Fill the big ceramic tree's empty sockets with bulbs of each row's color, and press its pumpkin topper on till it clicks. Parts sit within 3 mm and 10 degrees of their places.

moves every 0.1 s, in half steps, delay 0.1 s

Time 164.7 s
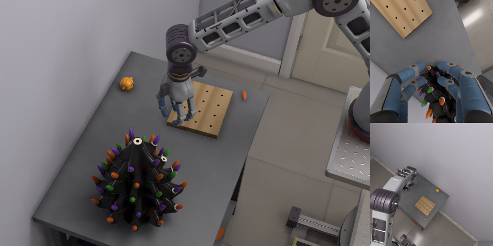C552 R509830516498600492555495417024t518480647i518520646m482520647r482480647e594723527

R568540569499574492500
R568540571499574492500
R566540569501574492500
R568540569501574494500
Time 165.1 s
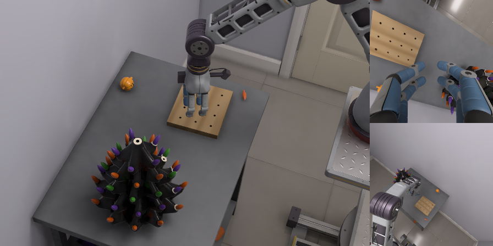C552 R523838530499600492506492401024t518480647i518520646m482520647r482480647e599719533

R568542567501574494500
R570542569499574494500
R570544567501574492500
R570544567501574492500
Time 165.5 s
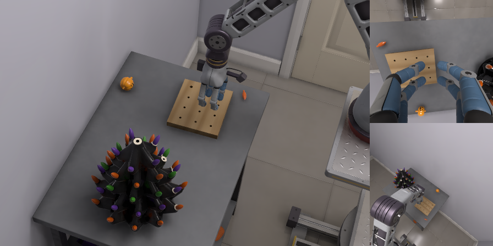C552 R538848546499600492450493414024t518480647i518520646m482520647r482480647e604717541

R570542567501574494500
R570540569501574494500
R570538567501574494500
R568540565501574494500
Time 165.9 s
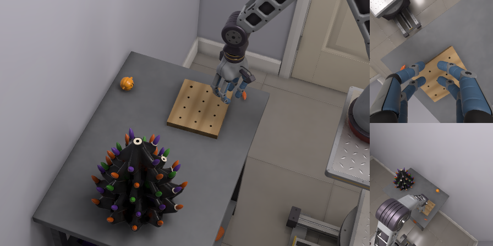C552 R551855558500600492417495445024t518480647i518520646m482520647r482480647e605717547

R563542561501570494500
R552546548502556496500
R538550534502540498500
R520548516502520498500
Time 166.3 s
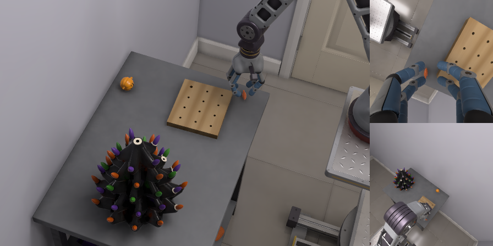C552 R564865571499600493400499492024t518480647i518520646m482520647r482480647e604720557

R507544505
R498532500500500500500
R498520500
R500508500
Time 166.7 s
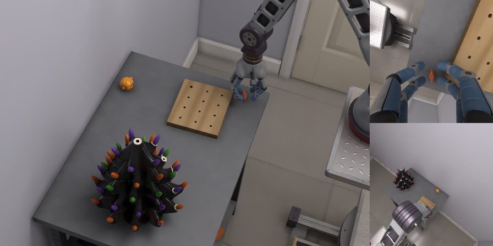C552 R565873572500600493400500498024t518480647i518520646m482520647r482480647e599724560

hold
R500500500
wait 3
R500502502
R500506504
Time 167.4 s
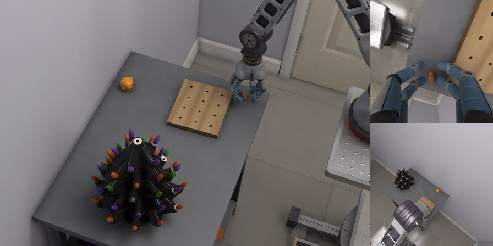C552 R566873572500600493400500498024t518480647i518520646m482520647r482480647e599724560

R500510504
R500510504
R500510504
R499510506
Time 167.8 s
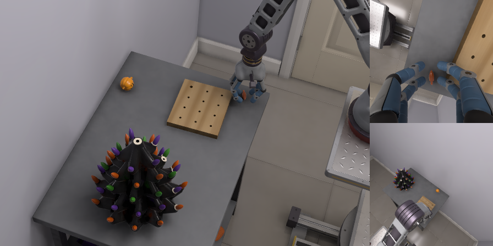C552 R566875573500600493400500498024t518480647i518520646m482520647r482480647e598725561

R498510504
R500510502
R502512500
R500512500
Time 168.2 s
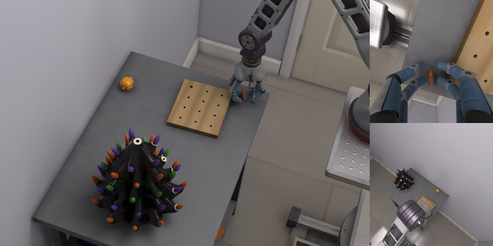C552 R565877573500600493400500498024t518480647i518520646m482520647r482480647e597727562

R500510500
R500508500
R500506500
R500500500
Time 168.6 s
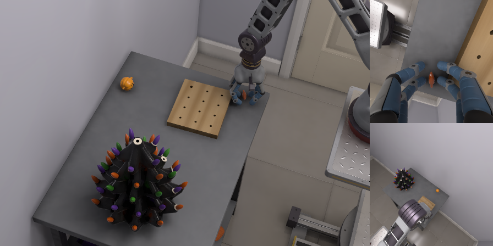C552 R566879573500600493400500498024t518480647i518520646m482520647r482480647e595728563

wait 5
Rt500501500r500501500
Rt500505500i500496500m500496500r500504500
Rt500506500i500495500m500495500r500506500
Rt500506500m500495500r500506500
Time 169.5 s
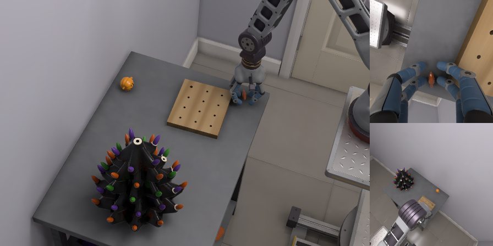C552 R566879573500600493400500498019t518483647i518518646m482518647r482482647e595728563

Rt500506500i500495500m500495500r500506500
Rt500506500i500495500m500495500r500506500
Rt500506500i500495500m500495500r500506500
Rt500506500i500495500m500495500r500506500
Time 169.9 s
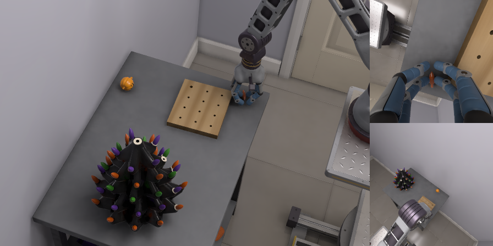C552 R566879573500600493400500498005t518491647i518512647m482513647r482489647e595728563

Ri500495500m500500499r500501499
R500494500i500495500m500500499
R500482500t500502499i500498499m500496499r500505498
R500462500t500506497i500494497m500491497r500510497
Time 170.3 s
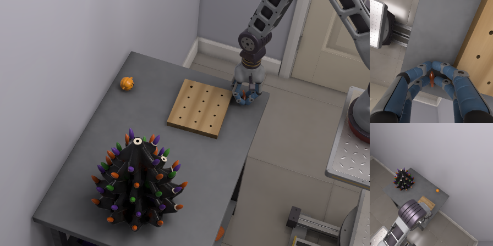C552 R566878574500600493400500498000t518495647i518508647m482512647r482490647e595728563

R498444500t500505498i500495497m500493498r500508498
R486440500490504497500t500504498
R470452497475510495500
R449464498457516495500i500495498
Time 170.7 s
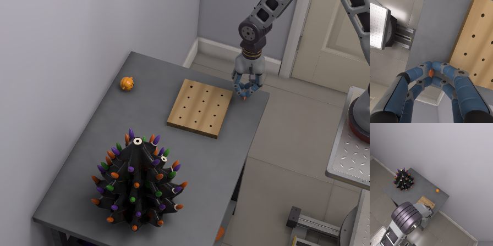C552 R564868573501599489400501500000t518496647i518508646m482508646r482495646e602722560

R435468495440522501500
R429472494428524506500
R429476492425524511500t500503498i500496498
R431482492423524517500
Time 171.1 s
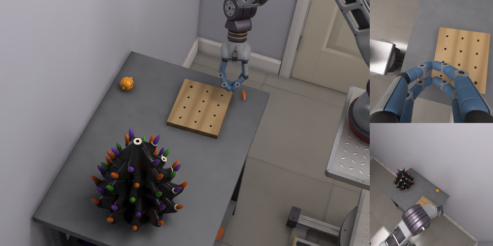C552 R551861571496587450401503513000t518496646i518508646m482508646r482495646e600728570

R433488494424524521500
R437492495426524522500
R443492494430522522500
R453500495438520521500
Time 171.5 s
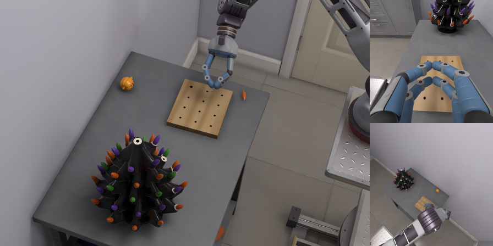C552 R538857568476551417404500528000t518496646i518509646m482508646r482495646e593744585

R464514498452516518500
R478530498469510512500t500502499
R490542497485504506500
R498542498
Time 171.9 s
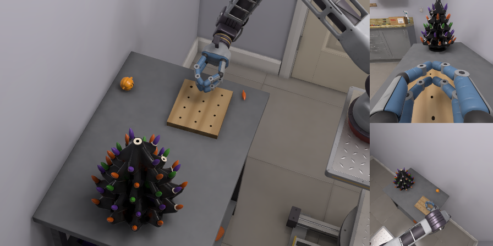C552 R531859568465522409407500536000t518496646i518508646m482508646r482495646e587761595

R500530500
R500516500
hold
hold
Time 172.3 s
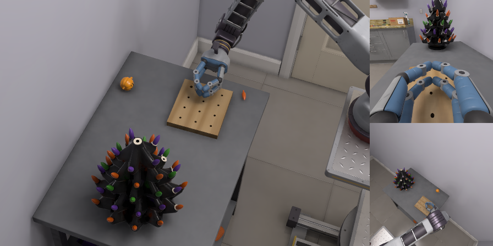C552 R531865568465521409407500536000t518495646i518508646m482508646r482495646e585767597

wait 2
R500488500i500497499
R502476500t500498499i500500499m500500499r500499499
R504460500504500500500t500491500i500506500m500505500r500492500
R508454501510498499500t500487501i500510501m500508501r500489501
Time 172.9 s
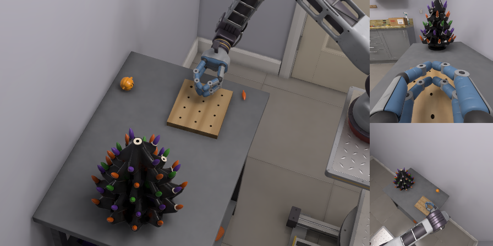C552 R531863567465521409407500536000t518495646i518509646m482509646r482495646e585765596

R520466502524492495500t500490501r500490501
R533488504539486492500i500505501
R547500507555480488500i500501500
R555504508565476485500m500501500
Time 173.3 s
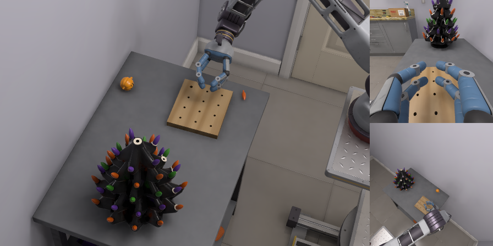C552 R535857568469536412405498532019t518482647i518518647m482516647r482484646e590753592

R561506509571474484500t500501500i500499500
R565508509575474485500
R567510507577474487500
R567512506575474487500
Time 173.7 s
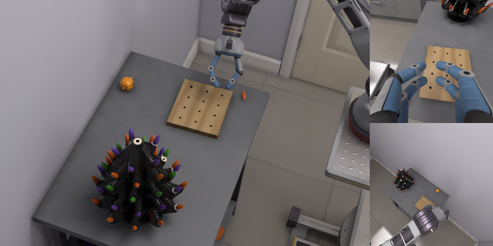C552 R547859570488574434401496514018t518483647i518517647m482517647r482483646e597735579

R567514506571474490500
R565514507568476494500
R553522502552480500500
R536532500536486502500
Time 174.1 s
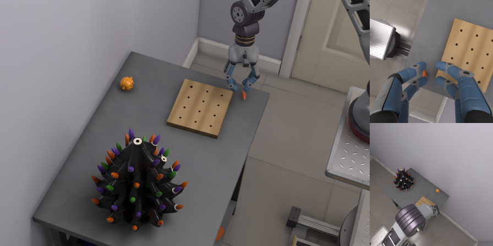C552 R561863573501597477400500496017t518483647i518517647m482517647r482483646e604722562

R520544500518492500500
R508546499
R502538500
R500524500502500500500
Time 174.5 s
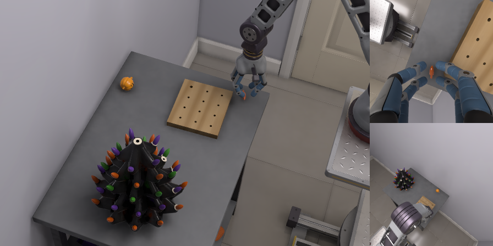C552 R566870574501600493401500490017t518483647i518517647m482517647r482483646e601722560

hold
R500504500
hold
hold
